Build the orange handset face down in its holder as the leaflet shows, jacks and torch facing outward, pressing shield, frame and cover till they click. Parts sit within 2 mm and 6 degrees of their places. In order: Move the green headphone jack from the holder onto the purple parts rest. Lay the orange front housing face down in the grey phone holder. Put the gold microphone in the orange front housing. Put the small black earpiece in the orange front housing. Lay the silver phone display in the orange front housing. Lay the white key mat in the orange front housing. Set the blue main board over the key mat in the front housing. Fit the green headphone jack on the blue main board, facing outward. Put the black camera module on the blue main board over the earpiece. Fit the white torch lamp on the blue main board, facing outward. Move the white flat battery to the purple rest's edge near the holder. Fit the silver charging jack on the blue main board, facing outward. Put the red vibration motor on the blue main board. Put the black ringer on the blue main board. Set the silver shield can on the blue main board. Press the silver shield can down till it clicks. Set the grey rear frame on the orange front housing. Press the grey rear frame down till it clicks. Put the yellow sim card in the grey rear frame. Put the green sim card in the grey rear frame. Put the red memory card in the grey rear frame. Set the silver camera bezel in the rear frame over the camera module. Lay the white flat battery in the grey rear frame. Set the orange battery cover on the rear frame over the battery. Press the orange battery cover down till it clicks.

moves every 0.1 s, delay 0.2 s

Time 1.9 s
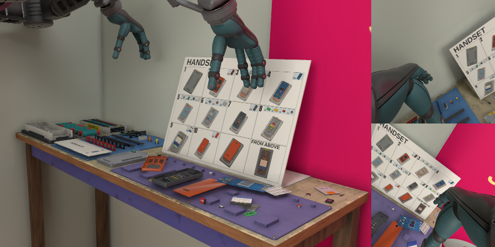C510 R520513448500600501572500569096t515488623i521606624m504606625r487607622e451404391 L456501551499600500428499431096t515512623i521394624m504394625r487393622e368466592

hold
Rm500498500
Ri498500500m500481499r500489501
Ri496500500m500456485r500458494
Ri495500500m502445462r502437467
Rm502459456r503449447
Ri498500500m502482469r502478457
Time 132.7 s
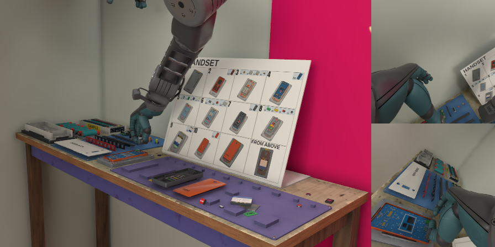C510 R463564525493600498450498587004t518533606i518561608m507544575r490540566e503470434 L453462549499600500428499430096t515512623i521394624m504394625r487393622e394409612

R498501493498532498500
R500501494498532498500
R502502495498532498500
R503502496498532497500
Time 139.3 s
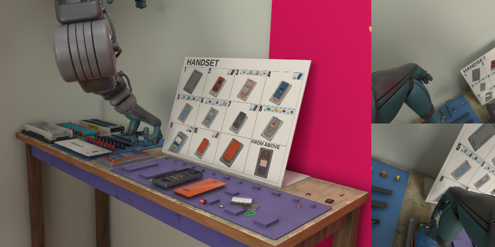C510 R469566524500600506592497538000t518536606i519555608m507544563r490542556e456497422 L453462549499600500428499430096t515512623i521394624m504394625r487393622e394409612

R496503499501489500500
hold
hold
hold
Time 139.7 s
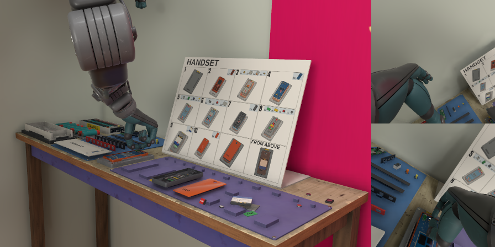C510 R466567522499600508577496563000t518536606i519555608m507544563r490542556e463492416 L453462549499600500428499430096t515512623i521394624m504394625r487393622e394409612

hold
hold
R500503500501500501500
R500506500
R501506500
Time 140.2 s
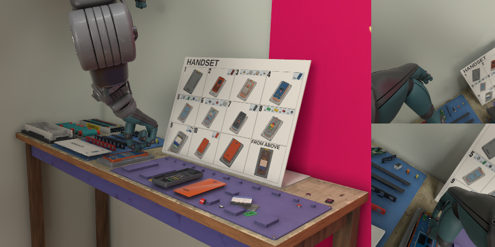C510 R466567523499600508577496563000t518536606i519555608m507544563r490542556e463492416 L453462549499600500428499430096t515512623i521394624m504394625r487393622e394409612

R500503500
R500501500
hold
hold
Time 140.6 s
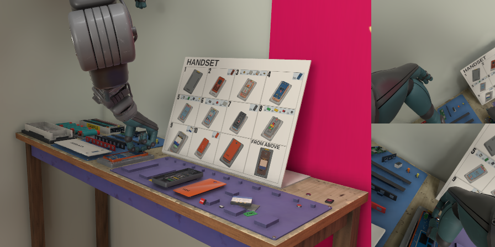C510 R466569523498600509577496563000t518536606i519555608m507544563r490542556e463492417 L453462549499600500428499430096t515512623i521394624m504394625r487393622e394409612

hold
Rt500504498m500501499r500501500
Rt500502499i500498499
Rt500499500i500501500m500499500r500499500
Rt500497500i500503500m500499501r500499500
Rt500496501i499504500
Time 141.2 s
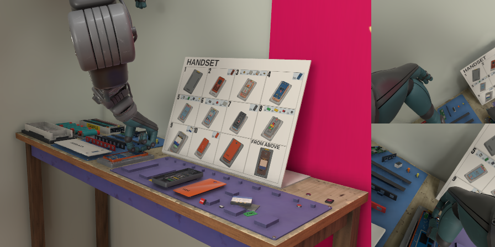C510 R466569523498600509577496563000t518536606i519555608m507545562r490543556e463493417 L453462549499600500428499430096t515512623i521394624m504394625r487393622e394409612

Rt500499500i499504500m500500504r500499503
Rm500500506r500499505
R500498500i500502500m500499507r500498506
R500496500m499500506r500499506
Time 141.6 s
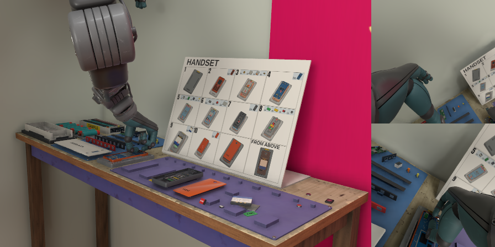C510 R466569523498600509577496563004t518533607i518559608m507544564r490542557e463493417 L453462549499600500428499430096t515512623i521394624m504394625r487393622e394409612

R502492498m499500505r500500505
R505487495m500500502
R505487494m500500502
hold
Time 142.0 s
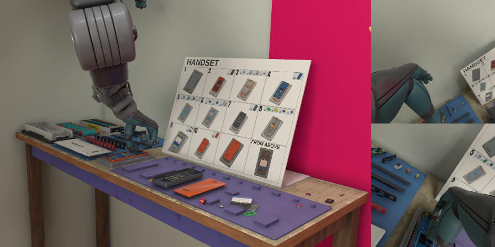C510 R466567523498600509577496563003t518534606i518561608m506543572r490540564e463492416 L453462549499600500428499430096t515512623i521394624m504394625r487393622e394409612

hold
hold
R502499498500501500500
R511494489498509501500e502497496
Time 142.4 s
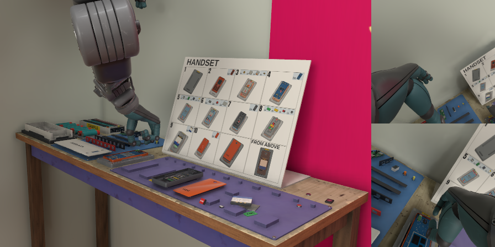C510 R468564521498600509577496563003t518534606i518561608m506543574r490540566e465490414 L453462549499600500428499430096t515512623i521394624m504394625r487393622e394409612

R521490478495518502500e501495493
R529490470493525502500e498495493
R533495466492529501500e495498494
R534499464491530500500e494501497
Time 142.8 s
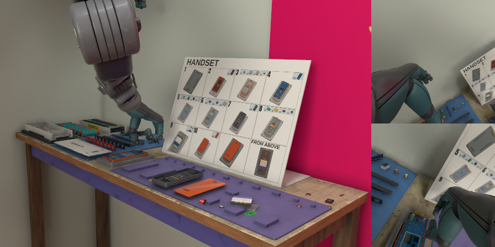C510 R472562516497600506585499553003t518534606i518561608m506543574r490540566e465489412 L453462549499600500428499430096t515512623i521394624m504394625r487393622e394409612

R535501463491531500500e494503500
R535503463491531499500
R535505464491531498500
R535507464491530498500
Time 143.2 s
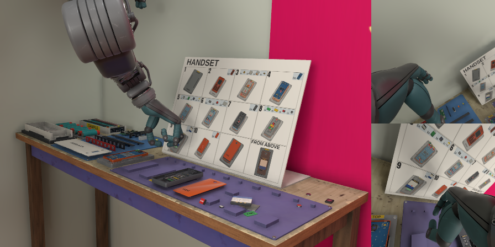C510 R486561502496600496599504514003t518534606i518561608m506543574r490540566e463489411 L453462549499600500428499430096t515512623i521394624m504394625r487393622e394409612

R534510465491529497500
R529513470492525497500e498509513
R521514478494519497500e500507513
R511509488496510498500
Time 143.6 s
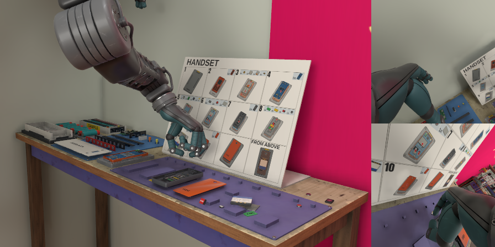C510 R501564486495599486596501471003t518534606i518561608m506543574r490540566e460492413 L453462549499600500428499430096t515512623i521394624m504394625r487393622e394409612

hold
hold
R500500500500500500500
R501501500
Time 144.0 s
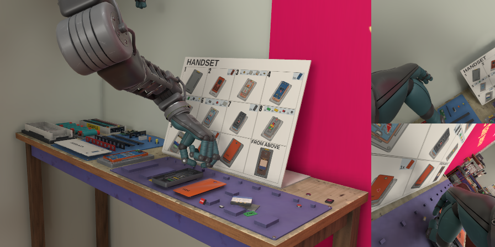C510 R506567480495598481589496455003t518534606i518561608m506543574r490540566e460493417 L453462549499600500429499430096t515512623i521394624m504394625r487393622e394409612

R502504502500499500500
R503506504500497500500
R503508505500496500500
R502508505500496500500
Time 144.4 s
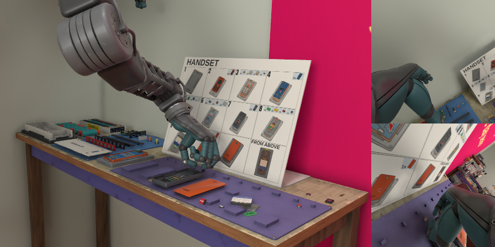C510 R507568481495598481589496455003t518534606i518561608m506543574r490540566e460494417 L453462549499600500428499430096t515512623i521394624m504394625r487393622e394409612

R501507503
R501506501
hold
hold
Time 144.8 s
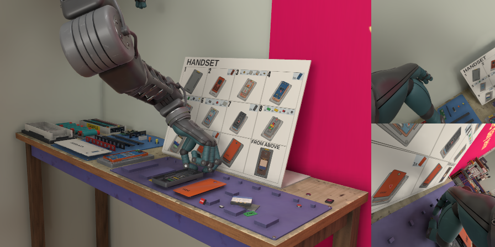C510 R508571482495598481591496459003t518534606i518561608m506543574r490540566e461494419 L453462549499600500428499430096t515512623i521394624m504394625r487393622e394409612

hold
R500500500t499504500i500495500
hold
Ri501495500
Ri500495500
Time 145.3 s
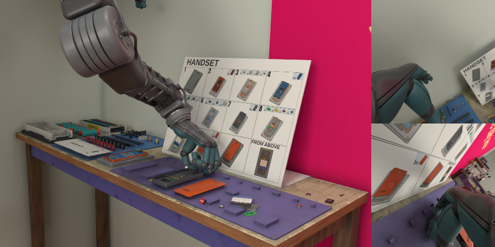C510 R508572482496598481591496459000t517536606i518559608m506543574r490540566e461494419 L453462549499600500428499430096t515512623i521394624m504394625r487393622e394409612

Rt500498500i500499499
Rt501500499i501497498m500500499r500500499
Rt501504497i501496497m500500497r500500497
Rt501505498i501494498
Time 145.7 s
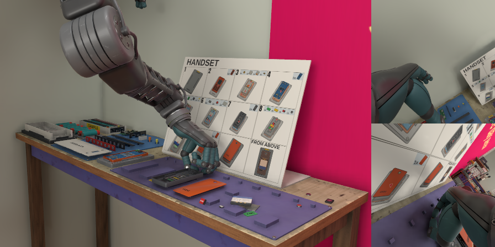C510 R508572482496598481591496459000t517536606i519556608m506543574r490540566e461495419 L453462549499600500428499430096t515512623i521394624m504394625r487393622e394409612

Rm500500497r500500497
Rm500500497r500500497
Ri501495497m500500497
Rt501506497m500500497r500500497
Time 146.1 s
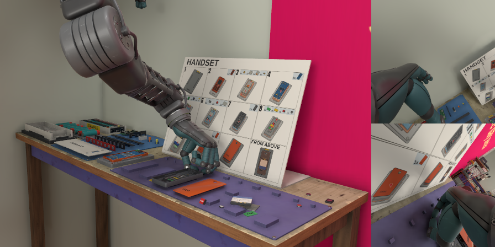C510 R508572482496598481591496459000t517536606i519555608m506543571r490541562e461495419 L453462549499600500428499430096t515512623i521394624m504394625r487393622e394409612

R500499500
R500497500m500500497r500501497
R500492500
R500487500m500500497r500501498
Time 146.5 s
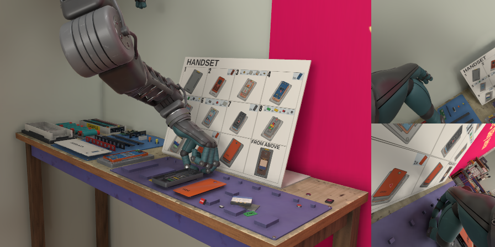C510 R508572482495598481591496459000t518536606i519555608m506543567r490541559e461494419 L453462549499600500428499430096t515512623i521394624m504394625r487393622e394409612

R500487500
R500493500
Rm500501499r500501499
R500500500
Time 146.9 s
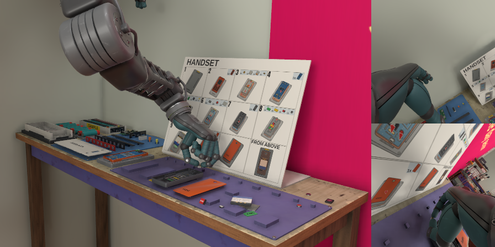C510 R508567482496598481591496459000t518536606i519555608m506543564r490542557e461494418 L453462549499600500428499430096t515512623i521394624m504394625r487393622e394409612

hold
R495497506501496500500
R485491516502487500500
R474488525503479501500e504494492
R468490531503474501500e506495493
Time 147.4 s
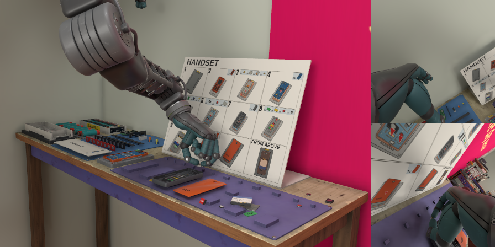C510 R507567483496598481592497461000t518536606i519555608m506544563r490543556e461493417 L453462549499600500428499430096t515512623i521394624m504394625r487393622e394409612

R467493534503472500500e505497497
R466497535503471500500e504498499
R465499534503471500500e504499502
R465501534502471500500
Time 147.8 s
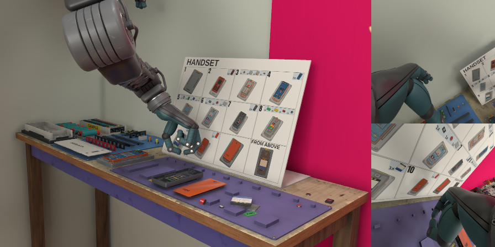C510 R493562497502599485600498500000t518536606i519555608m506544563r490543556e463492415 L453462549499600500428499430096t515512623i521394624m504394625r487393622e394409612

R465502535502471500500
R465505535502471499500
R469508531501474499500
R475511524500479499500
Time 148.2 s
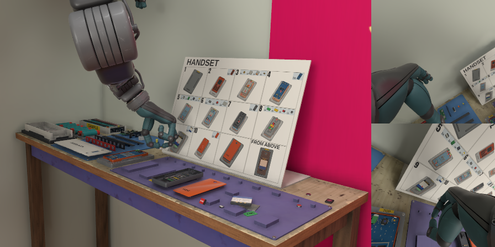C510 R481563509508599489593497536000t518536606i519555608m506544563r490543556e464492417 L453462549499600500428499430096t515512623i521394624m504394625r487393622e394409612

R485510516500486500500
R493505507501494500500e504501504
hold
hold
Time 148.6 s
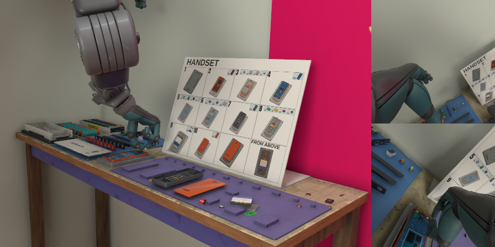C510 R470566520513599492578495562000t518536606i519555608m506544563r490543556e464495421 L453462549499600500428499430096t515512623i521394624m504394625r487393622e394409612

hold
R500503500
R500506499
R500506500
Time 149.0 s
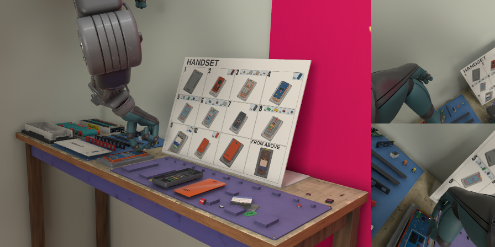C510 R470567520513599493577494563000t518536606i519555608m506544563r490543556e465495422 L453462549499600500428499430096t515512623i521394624m504394625r487393622e394409612

R500504500500500501500
hold
hold
hold
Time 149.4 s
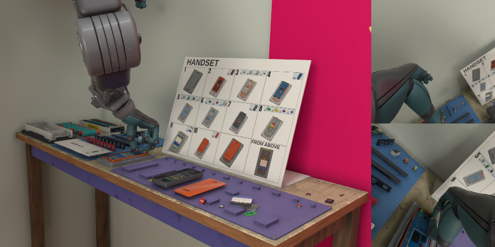C510 R470569520512599493578495563000t518536606i519555608m506544563r490543556e464495422 L453462549499600500428499430096t515512623i521394624m504394625r487393622e394409612

hold
Rt500504498i500496497m500501500
Rt500501499i500499499m500501500
Rt500499500i500501500m500499500
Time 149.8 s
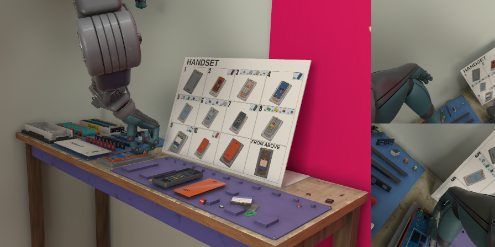C510 R470569520512599493578495563000t518536606i519555608m506544563r490543556e465495422 L453462549499600500428499430096t515512623i521394624m504394625r487393622e394409612

Rt500496501i500504500m500499500
hold
Rt500499500i499505500m500500504r500499504
R500499500m500500506r500498506
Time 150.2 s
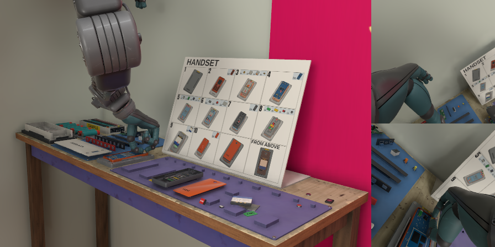C510 R470569520512599493578495563002t517533607i519557608m506544563r490543556e465495422 L453462549499600500428499430096t515512623i521394624m504394625r487393622e394409612

R500497500m500500508r500498508
R500494499m500500506
R503489496m500500505r500500504
R505486494m500500502r500500502
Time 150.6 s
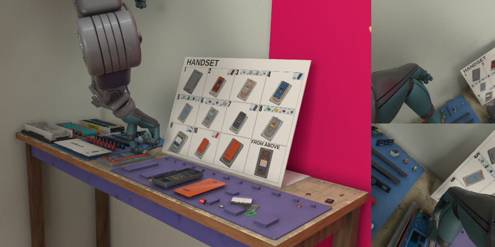C510 R470568520512599493578495563004t517533606i518561608m506544570r490540563e465495422 L453462549499600500428499430096t515512623i521394624m504394625r487393622e394409612

R504490495m500500502
hold
hold
hold
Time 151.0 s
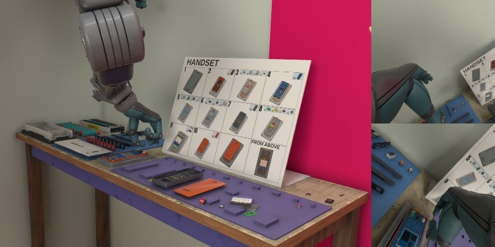C510 R471564518512599493578495563004t517533606i518561608m506543574r490540565e466493419 L453462549499600500428499430096t515512623i521394624m504394625r487393622e394409612

R510494487500505500500t500492500i499507500
R520489472501509500500t499487501i498513500
R528489459501512501500t499488501e513475472
R531493454500514501500t499492501e515471471
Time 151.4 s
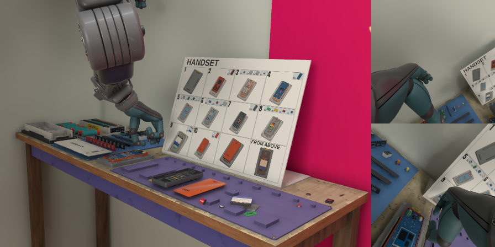C510 R474562515511599493580495559010t517529606i517565608m506543574r490540566e467492418 L453462549499600500428499430096t515512623i521394624m504394625r487393622e394409612

R533495453500515501500t500497499e514470473
R533498452500515501500t500499499e513469474
R533499452500515501500e514468478
R533500452500516501500e514467481
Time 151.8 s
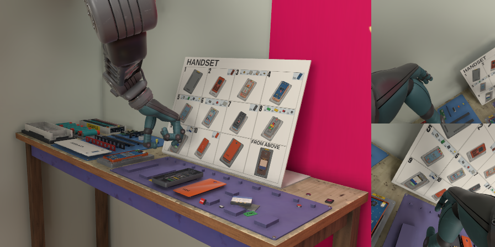C510 R486559496508599492590496542024t517519607i516574608m506543574r490540566e472481406 L453462549499600500428499430096t515512623i521394624m504394625r487393622e394409612

R533501452500516500500e515467484
R533503452499515500500
R533503452499515501500
R533504452499515501500
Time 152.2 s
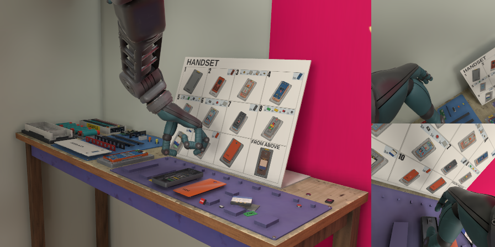C510 R500560476505599491598497521024t517519606i516574608m506543574r490540566e478467398 L453462549499600500428499430096t515512623i521394624m504394625r487393622e394409612

R533505452499515500500
R532506452499515500500
R532508453499515500500
R531511455499514501500
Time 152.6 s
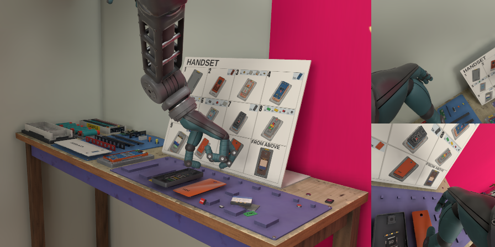C510 R514562457501599489600499500024t517519606i516574608m506543574r490540566e484454394 L453462549499600500428499430096t515512623i521394624m504394625r487393622e394409612

R526513463499512501500
R518513472499509500500
R509508486
R503503495
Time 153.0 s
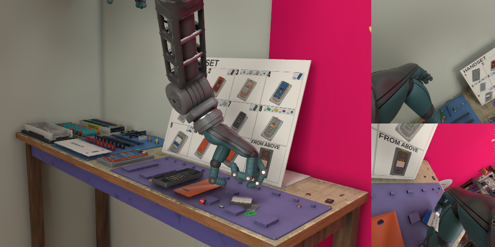C510 R526567439498599488598500480024t517519606i516574608m506543574r490540566e486449394 L453462549499600500428499430096t515512623i521394624m504394625r487393622e394409612

hold
R500500500
hold
R499504500
R499508500500501500500
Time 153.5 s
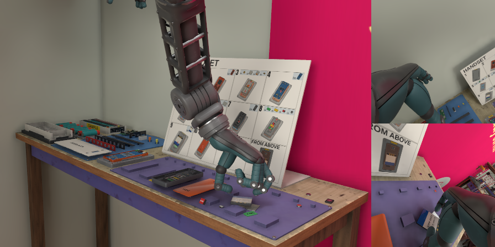C510 R527568437498599488598500479024t517519606i516574608m506543574r490540566e486449394 L453462549499600500428499430096t515512623i521394624m504394625r487393622e394409612

R499509500
R500507500
R501503500
hold
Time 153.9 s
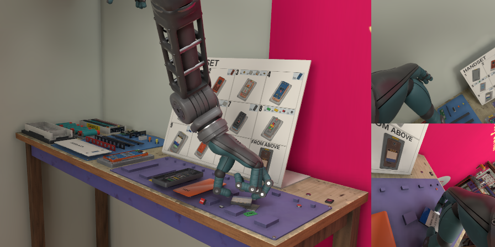C510 R527571437498599488598500478024t517519606i516574608m506543574r490540566e484452394 L453462549499600500428499430096t515512623i521394624m504394625r487393622e394409612

hold
hold
Rt500504500i501494500
hold
Ri501494500
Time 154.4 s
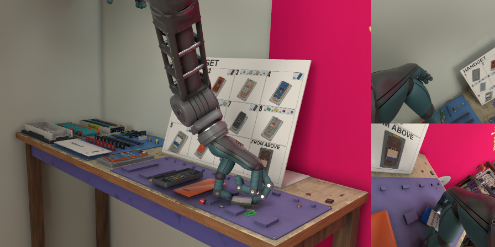C510 R527572437498599488598499478024t517519606i516574608m506543574r490540566e484453394 L453462549499600500428499430096t515512623i521394624m504394625r487393622e394409612

Rt500499500i500498499
Rt500503499i501495498m500500498r500500499
Rt500506498i501493496m500500497r500500497
Rt500508498i501492497m500500497
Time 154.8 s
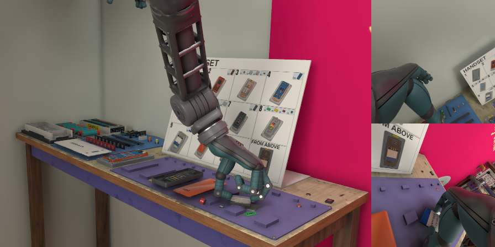C510 R527571437498599488598499478021t517521607i517571609m506543574r490540566e484453394 L453462549499600500428499430096t515512623i521394624m504394625r487393622e394409612

Rt500509497i501491496m500500497r500500497
Rm500500497r500500497
R500498500m500500497e505495501
R500495500m500500497r500500497
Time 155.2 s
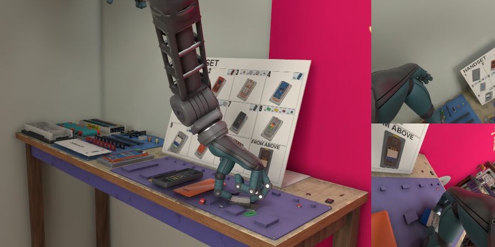C510 R527571437498599488598499478021t517521607i517570608m506544571r490540562e484453394 L453462549499600500428499430096t515512623i521394624m504394625r487393622e394409612

R501489500
R500485500m500500497r500501497
R500489500
Rm500500497r500501498
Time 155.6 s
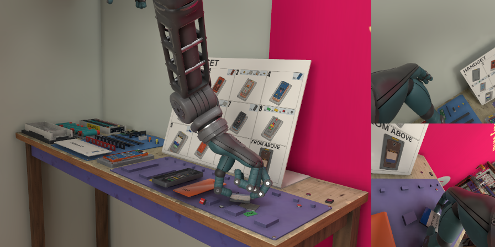C510 R527569437498599488598499478021t517521607i517571608m506544567r490540559e486450394 L453462549499600500428499430096t515512623i521394624m504394625r487393622e394409612

hold
hold
R488493513501493501500m500501499r500502499
R475486526503486502500
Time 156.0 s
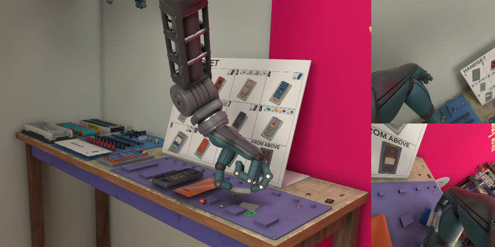C510 R527567437498599488598500478021t517521607i517571608m506544564r490542556e488447394 L453462549499600500428499430096t515512623i521394624m504394625r487393622e394409612

R464486537504481503500
R460491542504479503500
R456496545505477502500
R456498545506476502500
